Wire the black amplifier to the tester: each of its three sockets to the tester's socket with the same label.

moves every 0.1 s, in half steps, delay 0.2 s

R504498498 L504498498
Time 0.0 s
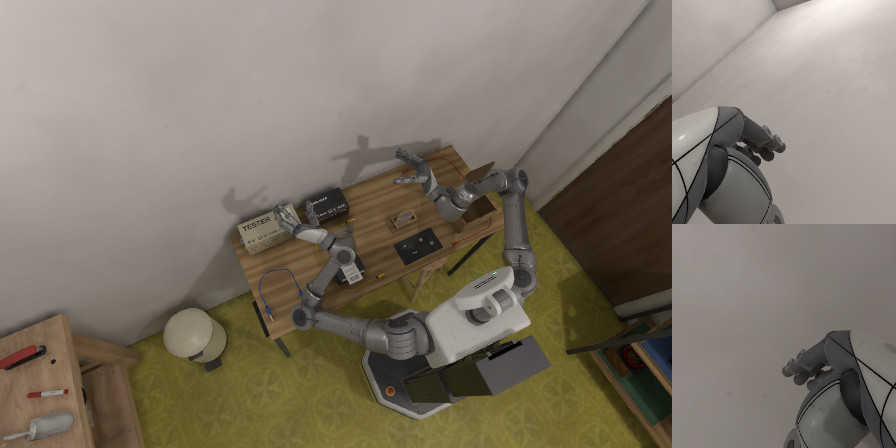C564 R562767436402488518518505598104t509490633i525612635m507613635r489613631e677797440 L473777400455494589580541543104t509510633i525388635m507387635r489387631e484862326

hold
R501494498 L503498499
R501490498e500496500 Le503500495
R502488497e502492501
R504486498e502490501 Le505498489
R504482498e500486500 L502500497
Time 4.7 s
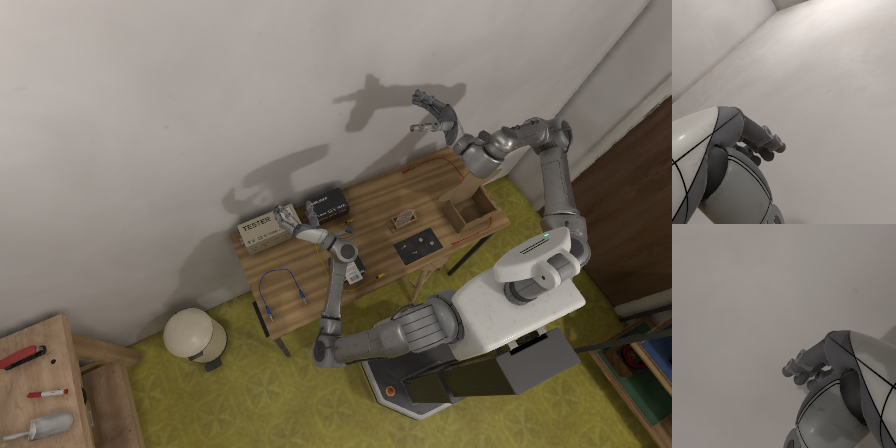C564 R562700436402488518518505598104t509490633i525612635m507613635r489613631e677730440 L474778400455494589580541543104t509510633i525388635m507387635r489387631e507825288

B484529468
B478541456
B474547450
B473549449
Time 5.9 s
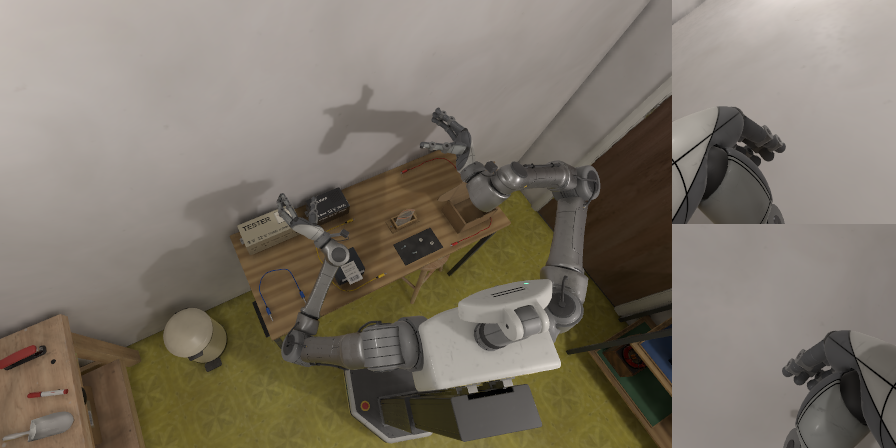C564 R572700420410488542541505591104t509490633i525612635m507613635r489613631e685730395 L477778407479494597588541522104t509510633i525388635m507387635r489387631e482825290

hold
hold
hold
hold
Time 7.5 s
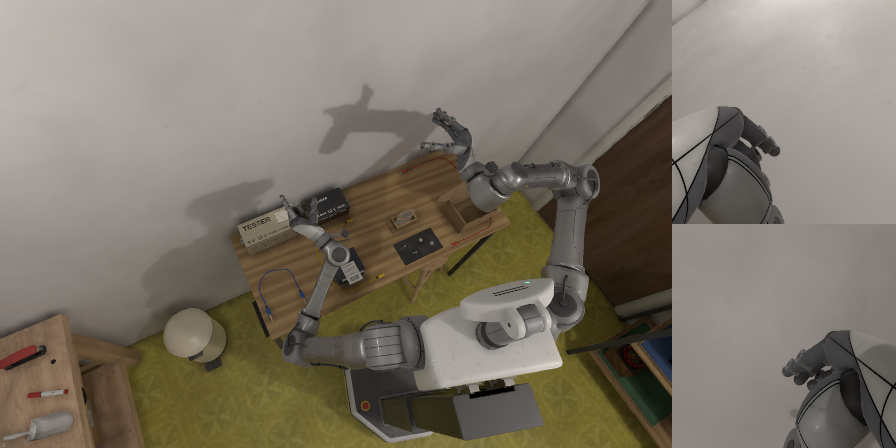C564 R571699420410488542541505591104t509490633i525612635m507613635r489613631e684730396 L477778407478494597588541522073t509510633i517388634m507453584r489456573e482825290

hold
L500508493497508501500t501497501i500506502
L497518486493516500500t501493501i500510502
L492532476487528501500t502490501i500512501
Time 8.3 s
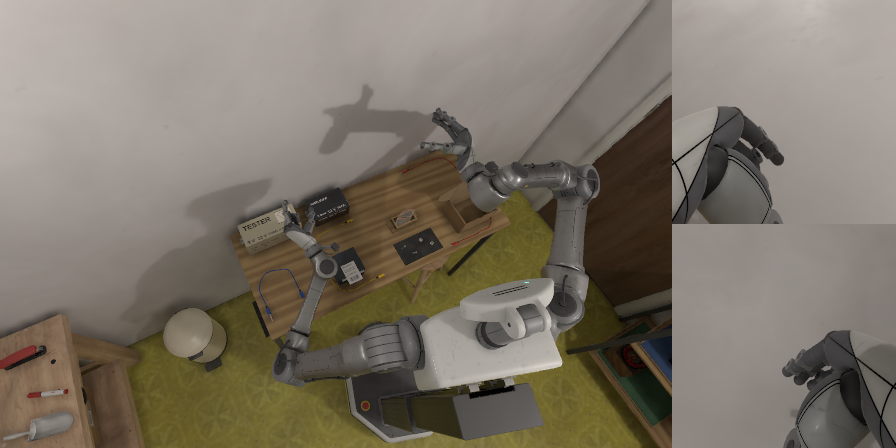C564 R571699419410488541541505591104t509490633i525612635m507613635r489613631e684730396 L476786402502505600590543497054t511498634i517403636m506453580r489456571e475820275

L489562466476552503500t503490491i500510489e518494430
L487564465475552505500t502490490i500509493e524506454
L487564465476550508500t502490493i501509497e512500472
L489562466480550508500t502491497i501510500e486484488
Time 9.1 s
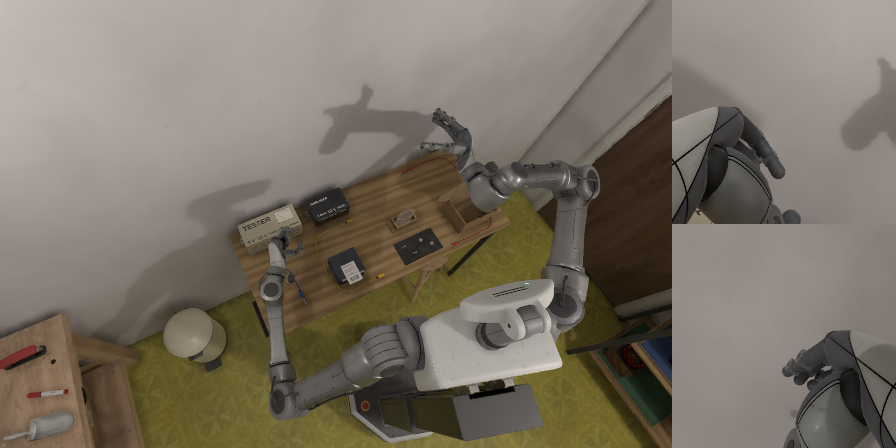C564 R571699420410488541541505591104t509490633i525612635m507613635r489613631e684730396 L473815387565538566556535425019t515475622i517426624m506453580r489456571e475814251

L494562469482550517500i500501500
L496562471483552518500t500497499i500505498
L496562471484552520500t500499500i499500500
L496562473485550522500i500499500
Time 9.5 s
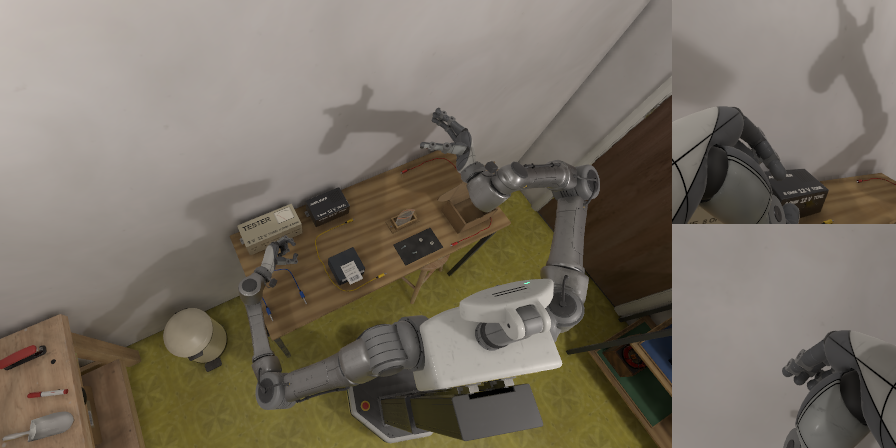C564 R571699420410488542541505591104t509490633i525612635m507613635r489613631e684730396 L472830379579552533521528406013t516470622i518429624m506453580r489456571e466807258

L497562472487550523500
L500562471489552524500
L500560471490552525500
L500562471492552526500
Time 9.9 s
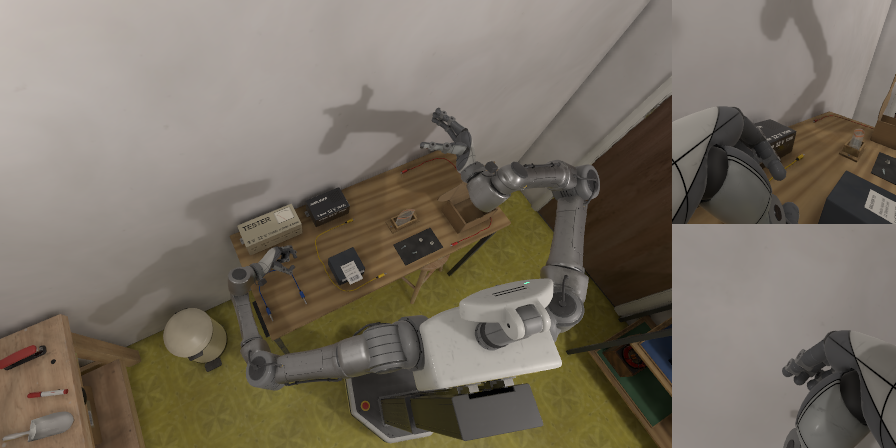C564 R571699420410488542541505591104t509490633i525612635m507613635r489613631e684730396 L470844372576565498481520404013t516470622i518429624m507453580r489456571e459801271

L500560471493550524500
L502554472494546523500
L504550476494542523500
L505536482496532517500
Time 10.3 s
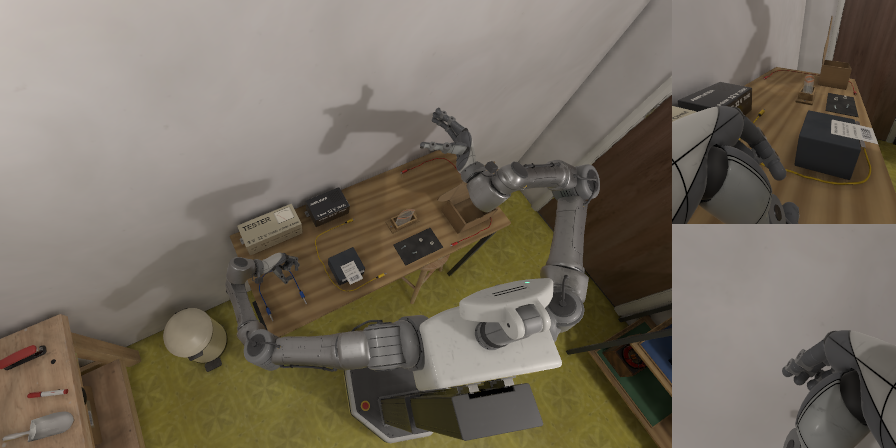C564 R571699420410488542541505591104t509490633i525612635m507613635r489613631e684730396 L469858365558575470445509417013t516470622i518428624m506453580r489456571e456798286

L503522488498520511500
L503510492498510506500
hold
hold
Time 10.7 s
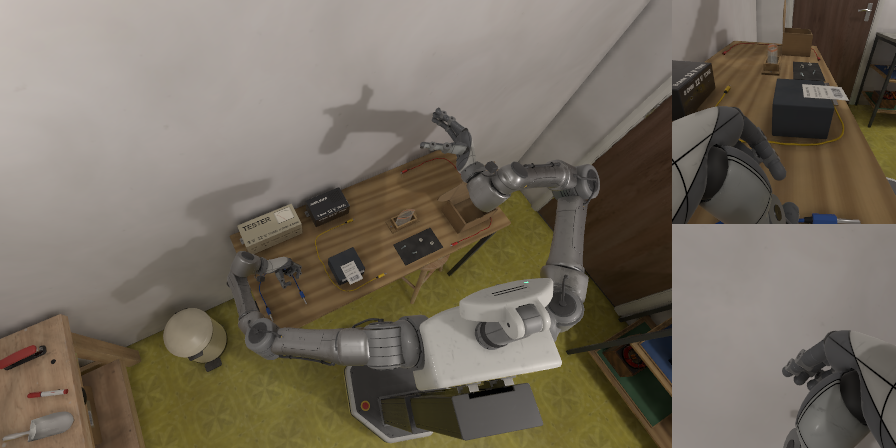C564 R571699420410488542541505591104t509490633i525612635m507613635r489613631e684730396 L469865361543580457429501430013t516470622i518428624m506453580r489456571e457797293

hold
hold
hold
L504496498
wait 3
L511506488
L520516477
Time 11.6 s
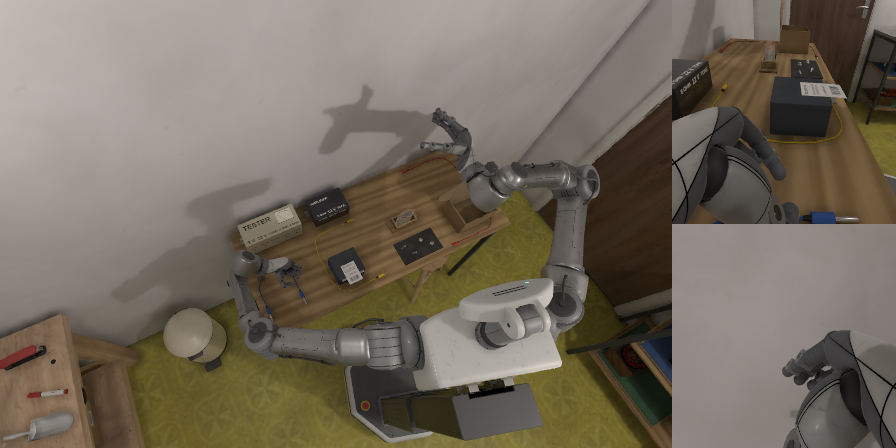C564 R571699420410488542541505591104t509490633i525612635m507613635r489613631e684730396 L469865361542580457428500430013t516470622i518428624m506453580r489456571e456797294

L528524469
L532530466e513522470
L532534466
L526532472
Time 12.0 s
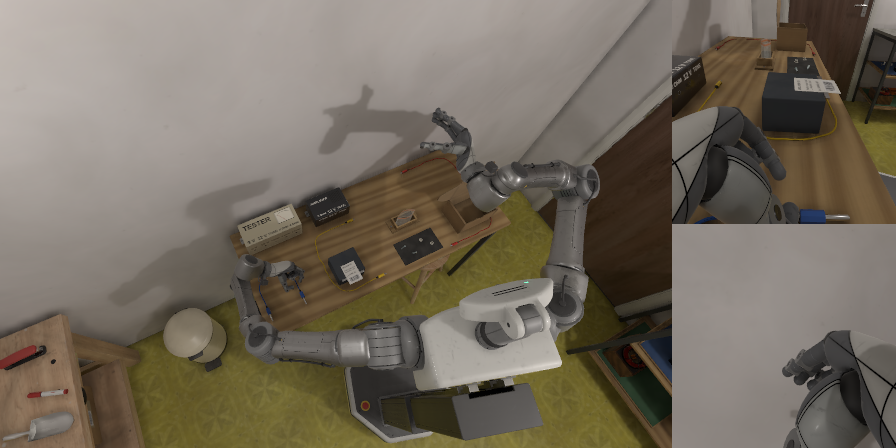C564 R571699420410488541541505591104t509490633i525612635m507613635r489613631e684730396 L472869357542580457428500430013t516470622i518428624m506453580r489456571e457798290

L517528482
L510524492
L505520496
L502516497
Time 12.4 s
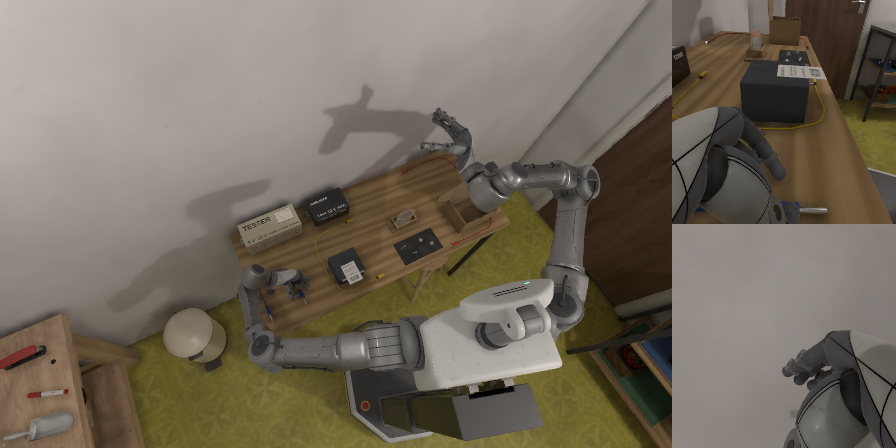C564 R571699419410488542541505591104t509490633i525612635m507613635r489613631e684730396 L477876351542580457428500430013t516470622i518428624m506453580r489456571e459802285

L502508497
hold
L503498499
hold
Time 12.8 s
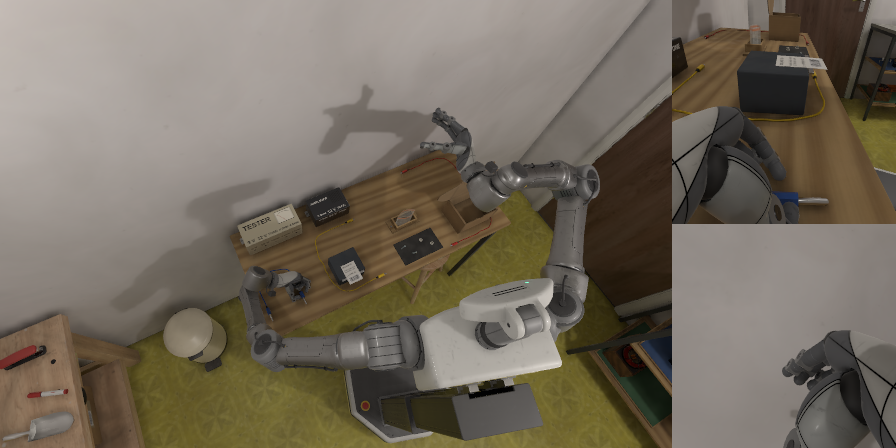C564 R571700420410488542541505591104t509490633i525612635m507613635r489613631e684730396 L477880351542580457428500430013t516470622i518428624m506453580r489456571e461804286

hold
L501500498
L501502498
L503504499
L503504499
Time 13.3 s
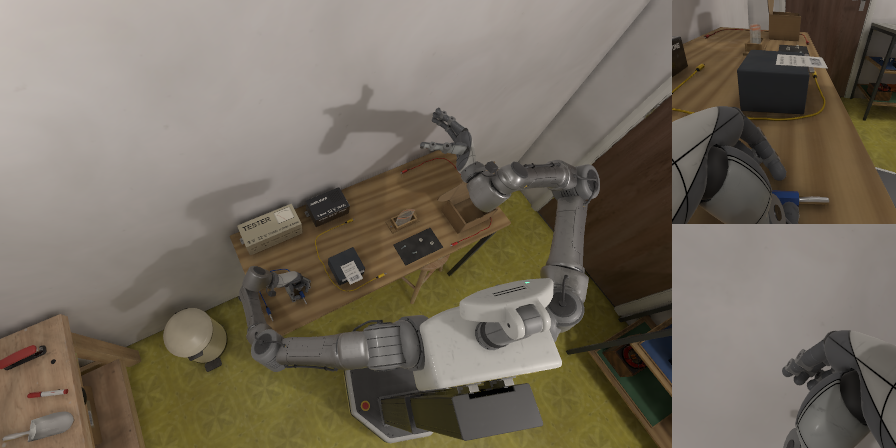C564 R571699420410488542541505591104t509490633i525612635m507613635r489613631e684730396 L477881351542580457428500430013t516470622i518428624m506453580r489456571e461804286

L501504498
L502506497
L504506498
L503504499
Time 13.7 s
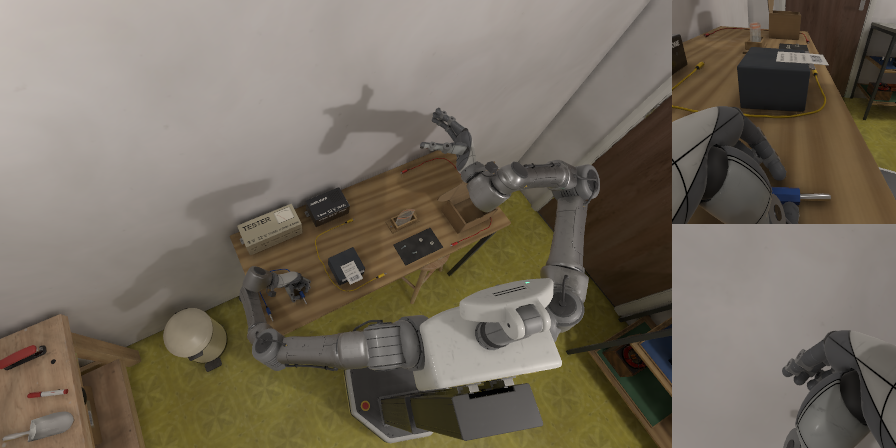C564 R571699420410488542541505591104t509490633i525612635m507613635r489613631e684730396 L477882351542580457428500430013t516470622i518428624m506453580r489456571e461805287

L501498498
hold
L503498499
hold
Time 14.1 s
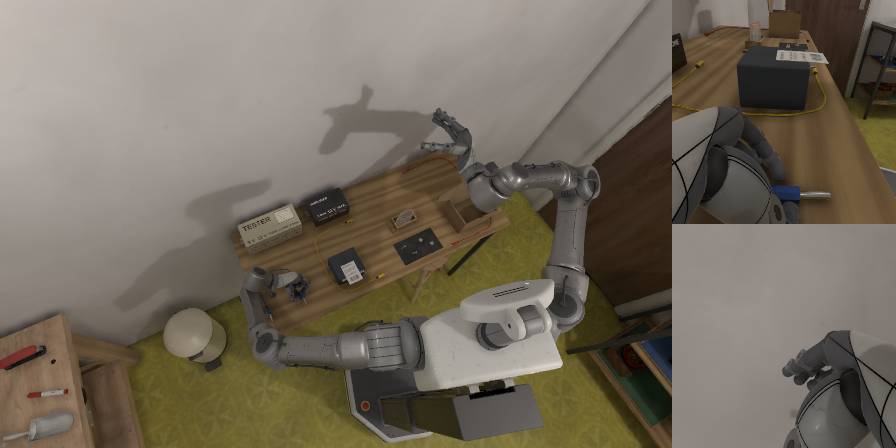C564 R571699419410488542541505591104t509490633i525612635m507613635r489613631e684730396 L477882351542580457428500430012t516470622i518428623m506453580r489456571e461805287

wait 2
L502500497t500498500i500503500
L502502497502498501500t501496500i500505500
hold
Lt500496500i500505500
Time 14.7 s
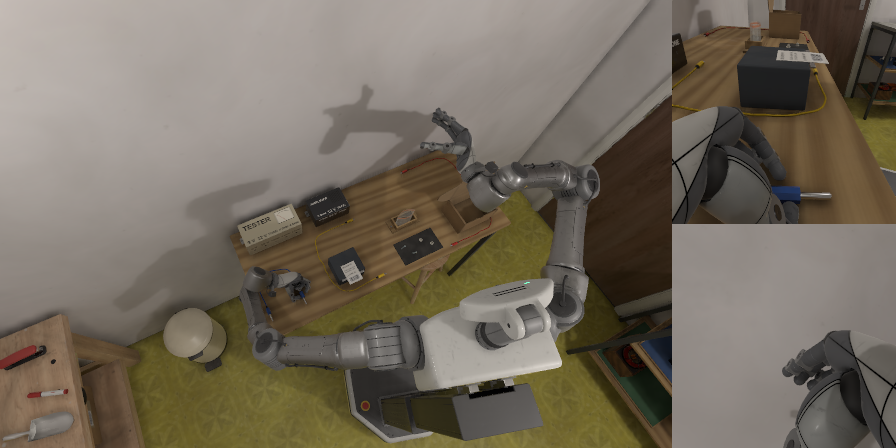C564 R571699420410488541541505591104t509490633i525612635m507613635r489613631e684730396 L477882351542580457428500430012t516469622i518429623m506453580r489456571e461805287

Lt500496501i500504501
Li500504501
Lt501496500i501505500
Lt500499500i500501500
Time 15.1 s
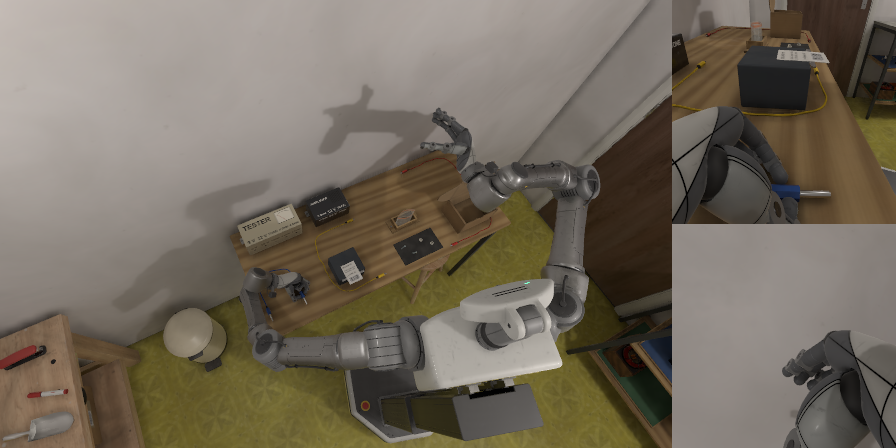C564 R571699420410488542541505591104t509490633i525612635m507613635r489613631e684730396 L477882351542580458429500430005t517465622i518434624m507453580r489456571e461805286

Lt501492497i502508496m500500499r500500499
Lt502483494i503516491m500500497r500500497
L502498497t502477490i504522487m500500496
L504482498t502478491i503520488r500500497
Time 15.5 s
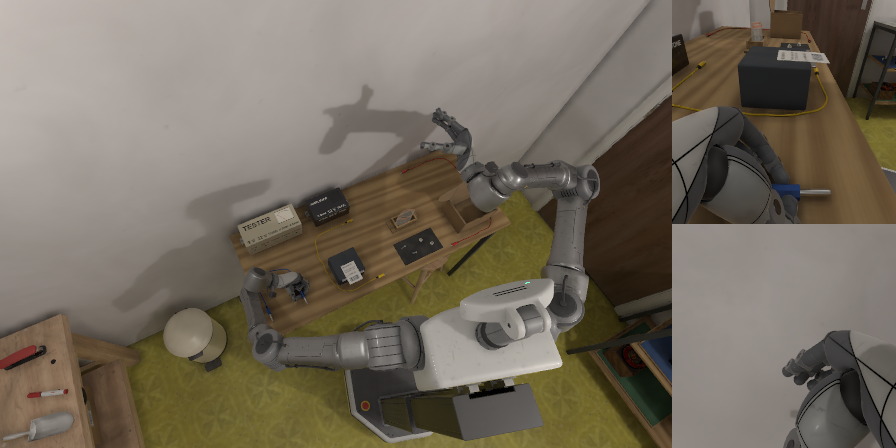C564 R571699420410488542541505591104t509490633i525612635m507613635r489613631e684730396 L477882351542580458429500430002t517463622i519436624m507453579r489456571e461805286

L503464499500498500500t502480492i503518490m500500497r500500497
L498450506498486499500t501486495i501513494m500500497r500500497
L495444511498472499500t501491497i501508497m500500497r500500497
L493456517497460501500t501489496i502509496m500500497r500499497
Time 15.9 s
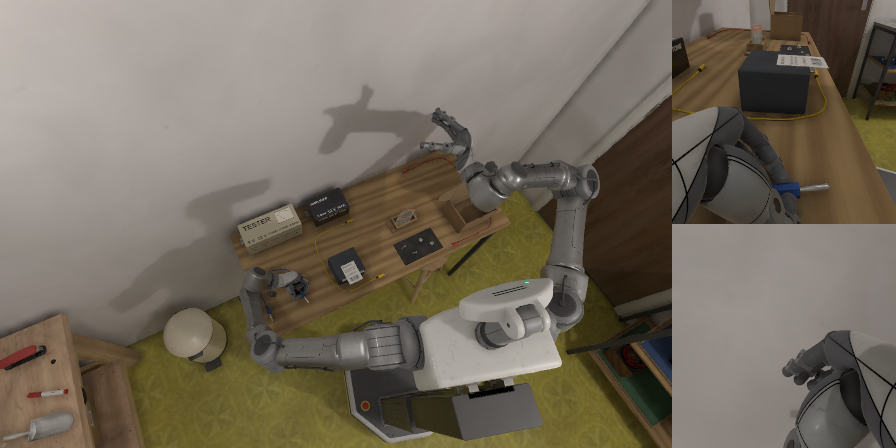C564 R571699420410488541541505591104t509490633i525612635m507613635r489613631e684730396 L477879351542580458429500429000t518462622i519438623m507453575r489456567e460803285

L491476520496450499500t501489496m500500497r500499497
L492488523497446498500t501487495i502512494m500500497r500499497
L492492523496446499500t501484494i502515493m500499497
L493494524497446501500t502482493i503517491r500499498
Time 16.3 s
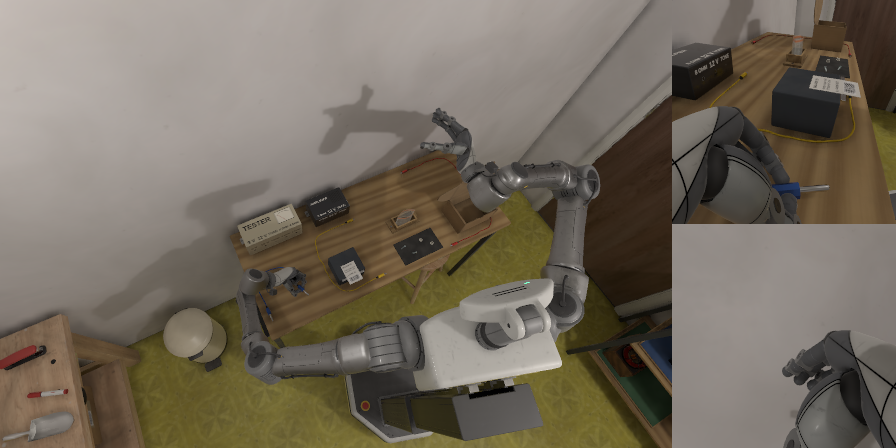C564 R571699419410488541541505591104t509490633i525612635m507613635r489613631e684730396 L476870355552579469451498413000t518462622i519437623m507453571r489456563e458799275

L493494524497444501500t502480492i504518490e511506455
L494494523497444501500t502478490i504520488m500499499r500498499
L494494523497446501500t502478490
L494492523498446499500t502478490
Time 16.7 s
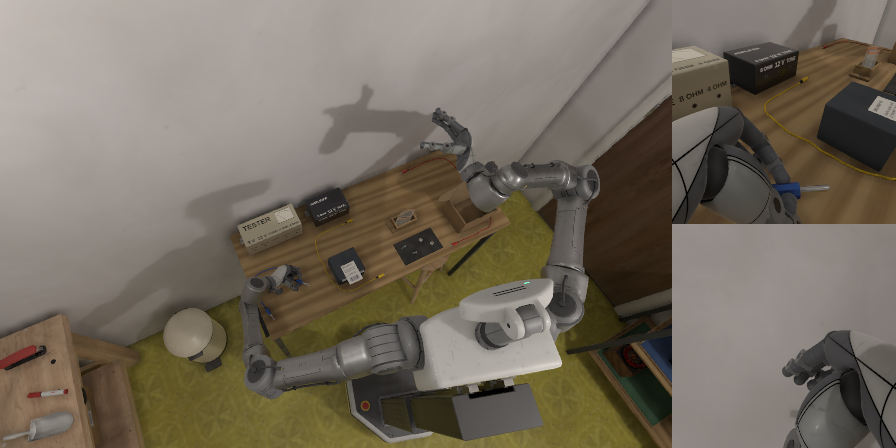C564 R571699420410488541541505591104t509490633i525612635m507613635r489613631e684730396 L474869362561578490489495401000t518462622i520438623m507452568r489454561e459799266

L494494523497444498500t503478490
L496494524497444498500t502478490e476456496
L500492529498446499500t502478490e448414530
L501492527498446499500t502478490
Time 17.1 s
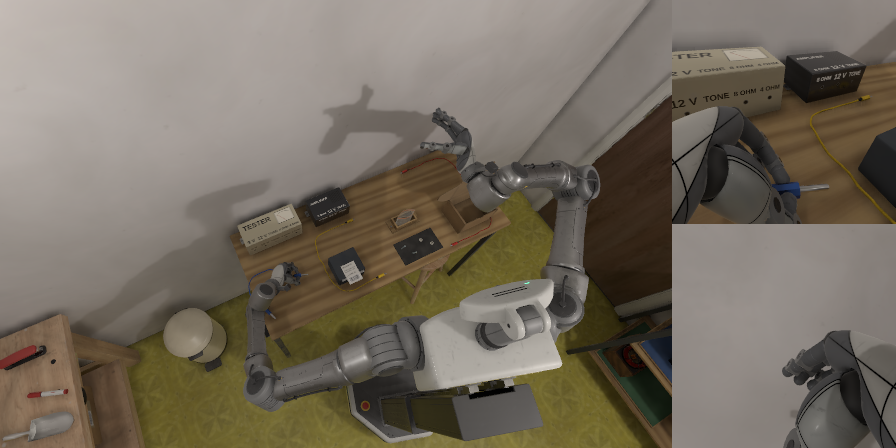C564 R571699420410488541541505591104t509490633i525612635m507613635r489613631e684730396 L473868368562578512529492405001t518461622i520438623m507451568r489453560e459796259

L494494523497446498500t502478490
L491494520497444498500t503478490e471442560
L494494520498444499500t503478490e488480543
L495494518496444499500t503478490e501514527
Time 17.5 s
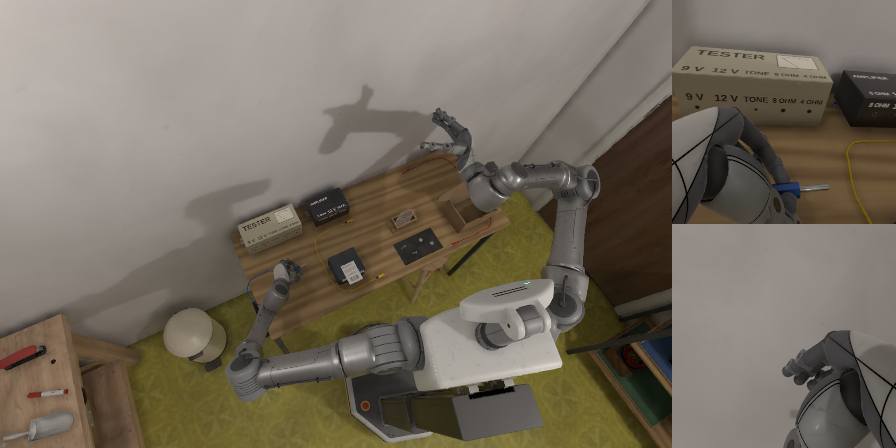C564 R571700420410488542541505591104t509490633i525612635m507613635r489613631e684730396 L472867375554577534563489423001t518461622i520438623m507451568r489453560e448777268

L497494522497446498500t503478490e513544516
L500496524497446498500t503478490e522566510
L503494528499446497500t503478490e533584512
L503494528499446497500t503478490e543598515
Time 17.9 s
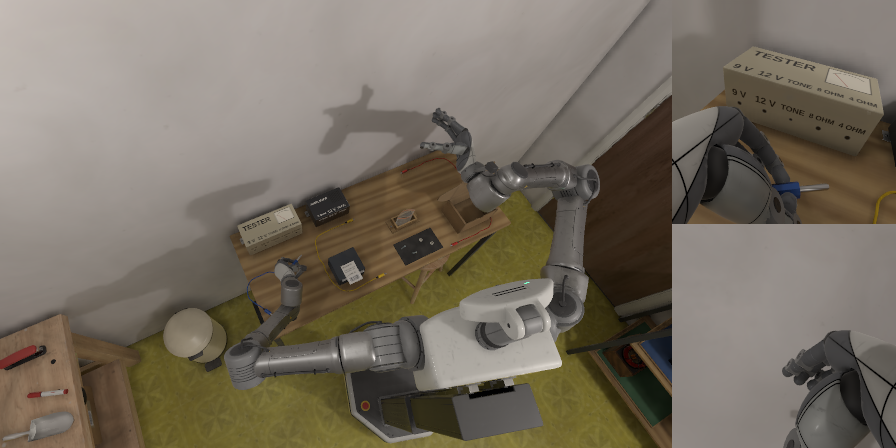C564 R571699419410488542541505591104t509490633i525612635m507613635r489613631e684730396 L469865381538577552588486455001t518461622i520438623m507451568r489453560e447778274

L502494530499446497500t503478490e554606520
L502494530499446497500t503478490e568614529
L500494532499444497500t503478490e581616540
L499500533499444497500t503478490e594614554
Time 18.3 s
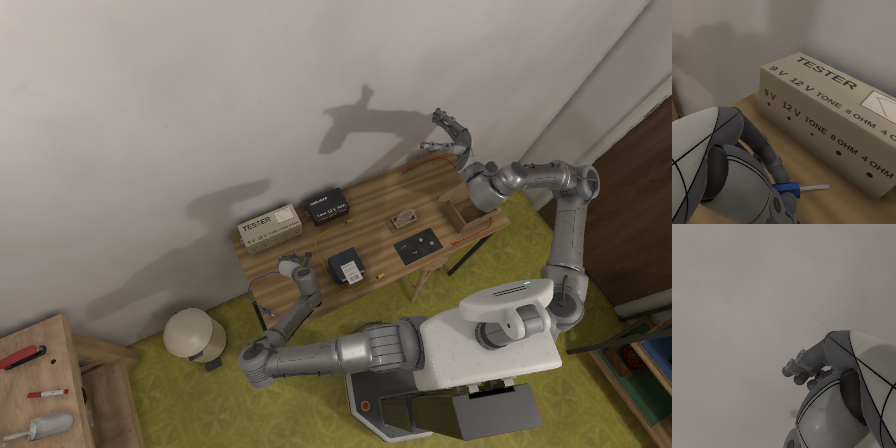C564 R571700420410488542541505591104t509490633i525612635m507613635r489613631e684730396 L467865387518576562598483493001t518461622i520438623m507451568r489453560e455796276

L500508536499448497500t503478490i503520489e603604562
L498526535499458497500t503478490e603588562
L496540531498470499500t503478490e595570552
L495542521500484500500t503478490e575550536
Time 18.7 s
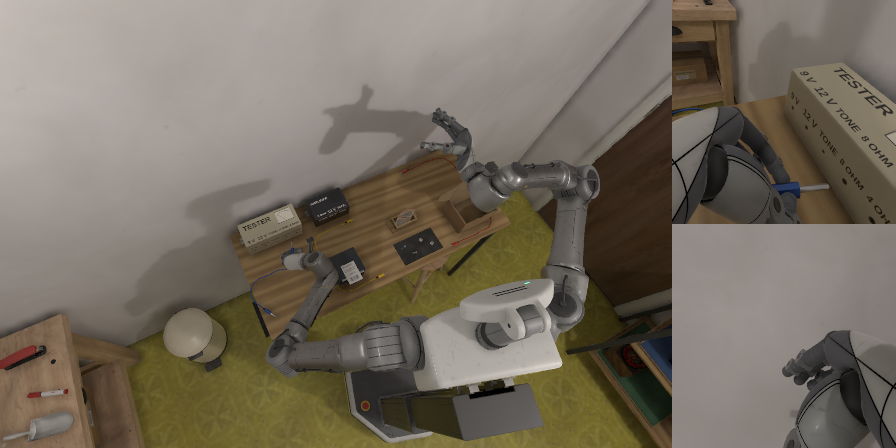C564 R571699420410488542541505591104t509490633i525612635m507613635r489613631e684730396 L466865394495577564593480531001t518461622i520438623m507451568r489453560e473818285

L497534512t503478490e554534520
L499520504t503478490
Lt503480491i502518490
Lt503482492i502516492
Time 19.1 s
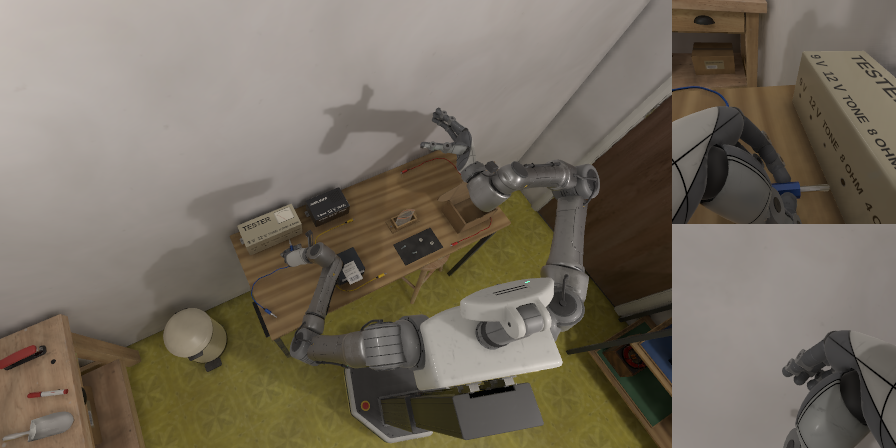C564 R571700420410488542541505591104t509490633i525612635m507613635r489613631e684729396 L464873399487577562587479544001t518461622i520438623m507451568r489453560e489829292

Lt502488495i500510495m500500499r500500499
Lt502490496i498508496
Li495509496
Lt503490496i500509496
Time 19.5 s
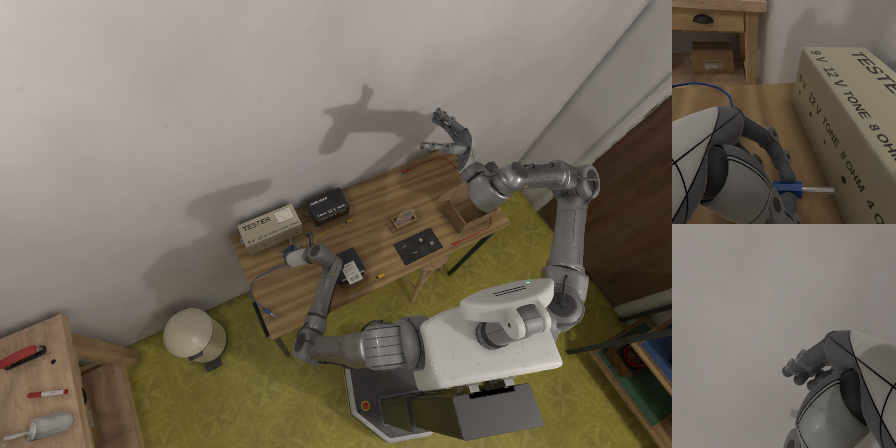C564 R571699420410488542541505591104t509490633i525612635m507613635r489613631e684729396 L464874399487577563587479544000t518461622i526438623m507451567r489453560e490830292

hold
L500498500500498500500
L499498504497494498500
L500496507492492497500
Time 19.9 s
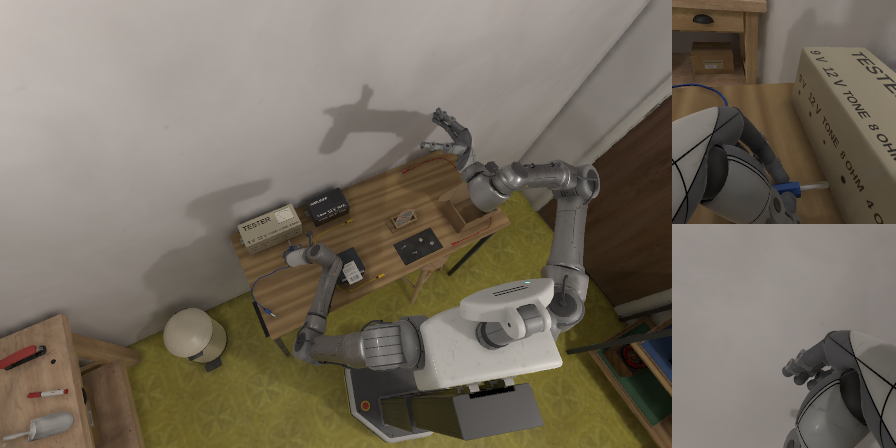C564 R571699420410488542541505591104t509490633i525612635m507613635r489613631e684730396 L464874399487577563587479544001t518461622i519437624m507451567r489453559e490830292

L499496509491490496500
L498498511491490496500
L498498511491490496500
L497498508492490494500
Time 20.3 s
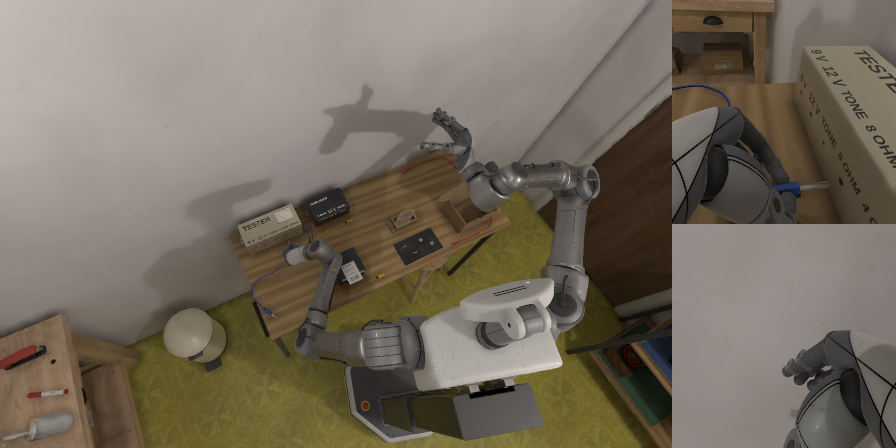C564 R571699420410488542541505591104t509490633i525612635m507613635r489613631e684730396 L464874401485580558584479550001t518461621i519437624m507451567r489453559e491830297

L497496508495492497500
L497496508
L496496509497498501500
L497498508
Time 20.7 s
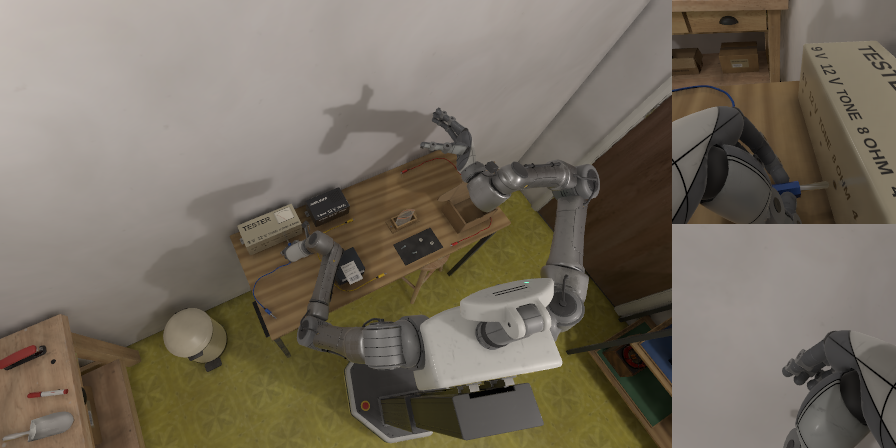C564 R571699420410488542541505591104t509490633i525612635m507613635r489613631e684729396 L463875403484583553580480556001t518461621i519437624m507451567r489453559e493830303

L497498508
L494498508
L494498508
L496498507
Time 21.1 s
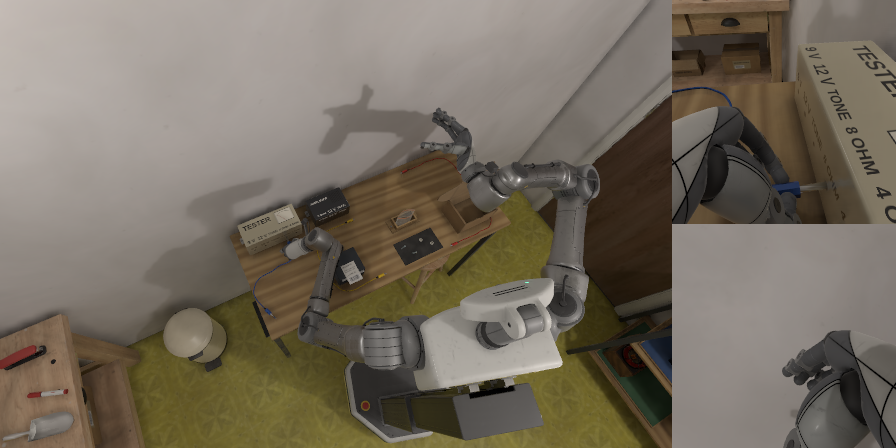C564 R572699420410488542541505591104t509490633i525612635m507613635r489613631e684729396 L462875405484584551580480557001t518461621i519437624m507451567r489453559e493829306

L497498508
L496496509t502489496i502512494m500500501r500500501
L494496513t503486495i503514493
L493498514t503484494i503516492
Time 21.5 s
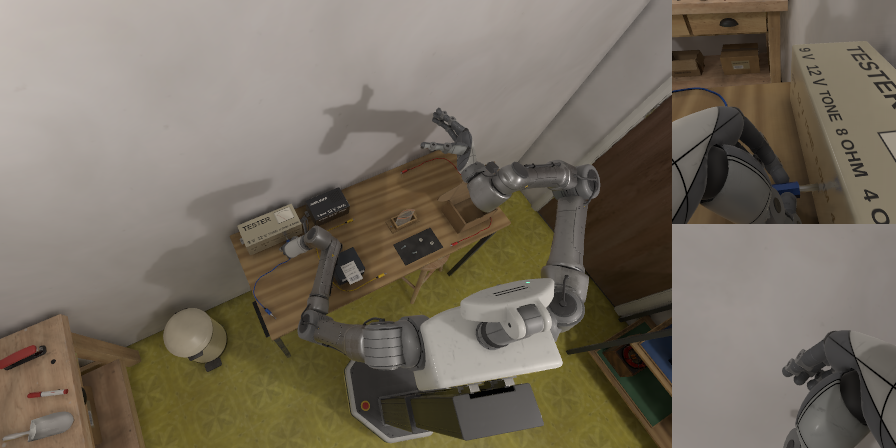C564 R572699419410488541541505591104t509490633i525612635m507613635r489613631e684729396 L461875406484584551580481557001t518461621i519437624m507451567r489453559e493828308

L494498513t503482493i503518491
L493498510t504480492i504520489
L501498498t503479491i502521488
Li499520488
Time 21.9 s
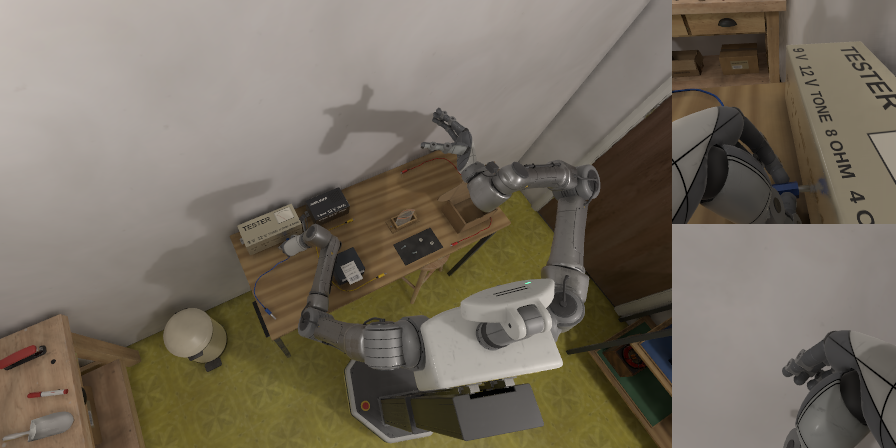C564 R572699420410488542541505591104t509490633i525612635m507613635r489613631e684730396 L460875408484584551580481557001t518461621i521437624m507451568r489453560e493828310

hold
hold
hold
hold
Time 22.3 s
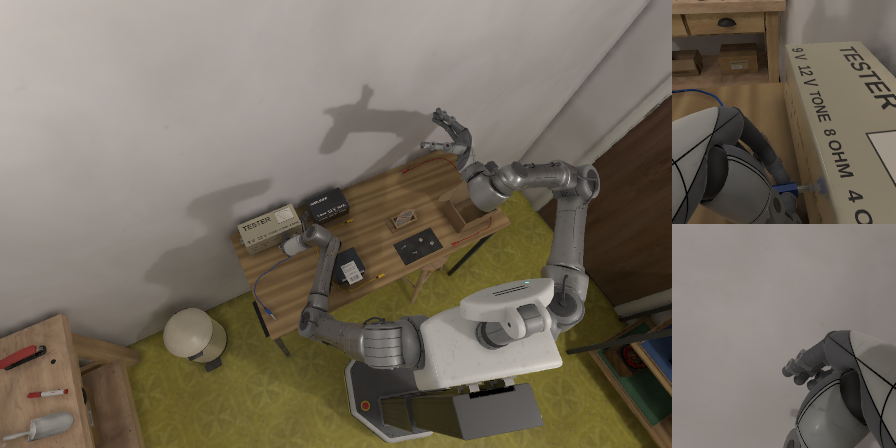C564 R571700420410488542541505591104t509490633i525612635m507613635r489613631e684730396 L460875409484584552580480557000t518461621i519438623m507451568r489453560e493828310

L500498500500502500500
L498498503500506500500t505469484i506527481
L496500507501508498500t506467482i507529479
L493500510501506498500t506466481i507530478
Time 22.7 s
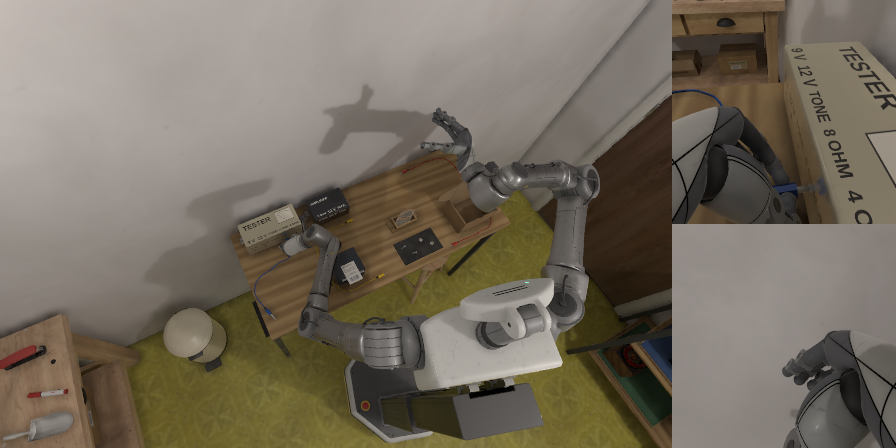C564 R572699420410488542541505591104t509490633i525612635m507613635r489613631e684729396 L460874409484584552580480556001t518462621i519438623m507451568r489453560e493828310

L491498513500504500500t506466481
L489498517t506466481
L489498519t506466481i507529479
L487498523t504466482i507530478
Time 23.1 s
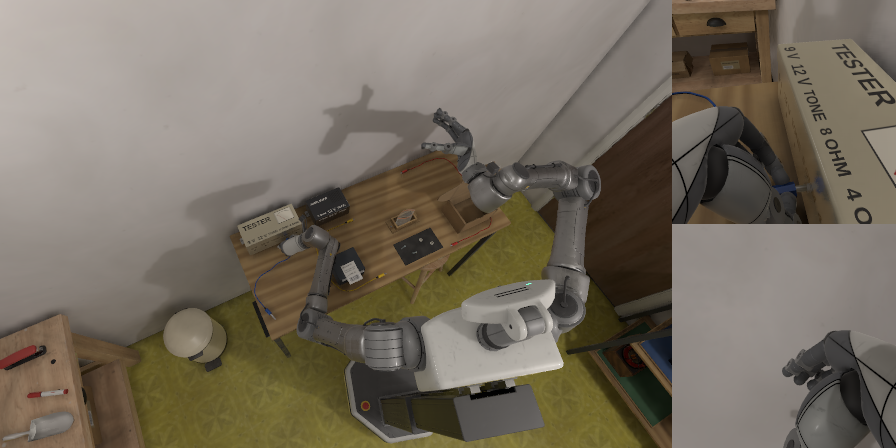C564 R572699419410488541541505591104t509490633i525612635m507613635r489613631e684730396 L460875409487584552583480553000t518461621i519439622m507451568r489453560e492827309

L488500521t504466482
L492500516t504466481
L496500509t504466481
L499500502t504466481
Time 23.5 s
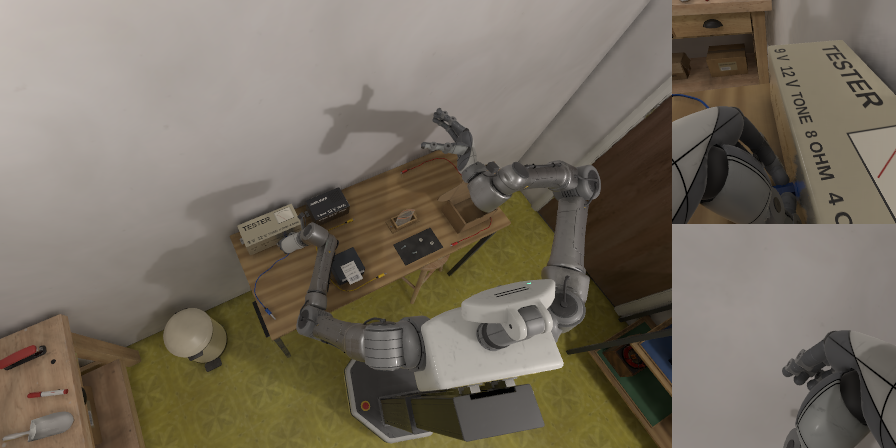C564 R572699419410488542541505591104t509490633i525612635m507613635r489613631e684730396 L458875412487584552583480552000t518461622i519439622m507451568r489453560e492826312

L502500494t504466481
L504500491t504466481
L505500489t504466481
Lt504466481
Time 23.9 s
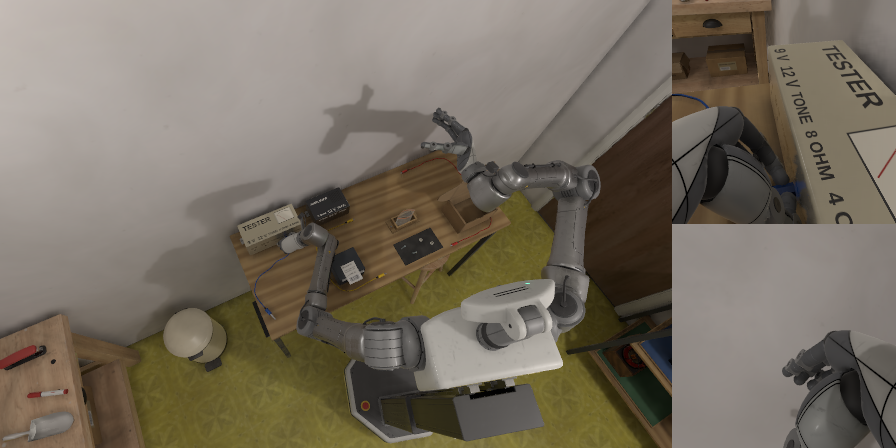C564 R572700420410488542541505591104t509490633i525612635m507613635r489613631e684730396 L458875411487584553583480552000t518461622i519439622m507451568r489453560e492827311

Lt504466481
L504500493t504466481
L502496497t504466480
Lt504466480
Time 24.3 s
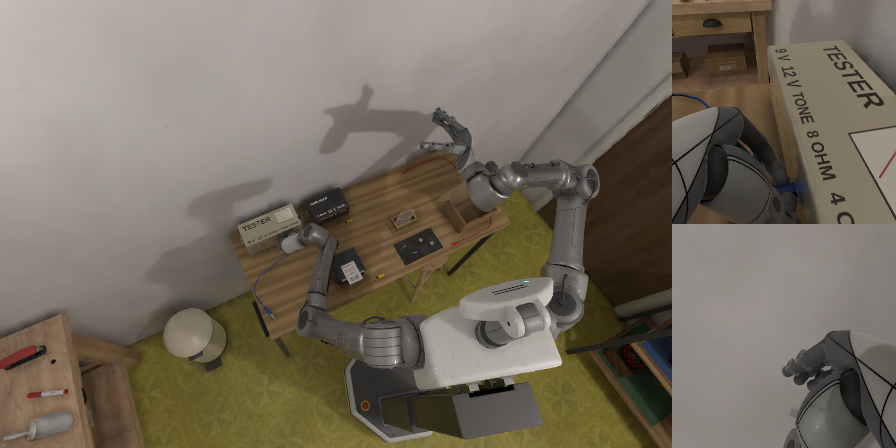C564 R571700420410488542541505591104t509490633i525612635m507613635r489613631e684729396 L458874411487584553583480552000t518461622i519439623m507451568r489453560e492827310

Lt504467480
Lt504466480
L501496498t504466480
Lt504466480
Lt504467480
